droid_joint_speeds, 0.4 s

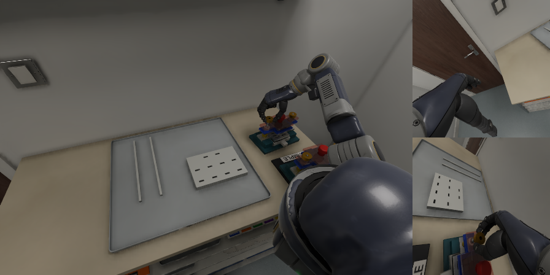R joints 76 74 -51 47 87 -97 -75, 438 -579 144, 0 0 -100, 74 67 0, 22, tips 15 29 124, 23 65 125, 6 66 125, -10 42 56, -22 42 51. L joints 94 89 -44 97 93 -99 4, 368 450 346, 0 0 -100, -100 0 0, 96, tips 15 12 123, 21 -106 124, 4 -106 125, -13 -107 122, -28 -104 102. Torso joints 597. Base. Head -34 44. Camera 100 -47 602, 59 -41 -70, -57 -83 0

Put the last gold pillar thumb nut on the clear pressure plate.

[-0.01, -0.05, -0.01, -0.03, -0.03, 0.03, -0.04, 0.93, 0.000, 0.000, 0.000, 0.000, 0.000, 0.000, 0.000, 0.000, 0.000, 0.000, 0.000, 0.000, 0.000, 0.000, 0.000, 0.00, 0.00, 0.00, 0.00, 0.00, 0.00, 0.00, 0.00, 0.000, 0.000, 0.000, 0.000, 0.000, 0.000, 0.000, 0.000, 0.000, 0.000, 0.000, 0.000, 0.000, 0.000, 0.000, 0.000, 0.000, 0.000, 0.000, 0.00, 0.00]
